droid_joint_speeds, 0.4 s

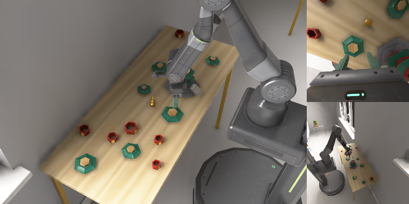R joints -18 45 111 -1 24 -11, 433 52 787, 0 -1 -100, 50 -87 1, 57. Torso joints 441. Base. Camera 59 966 1852, 31 -60 -74, -89 -47 0

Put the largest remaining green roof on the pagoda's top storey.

[-0.10, 0.18, -0.01, 0.03, -0.18, 0.05, 0.48, 0.000, 0.000, 0.000, 0.000]
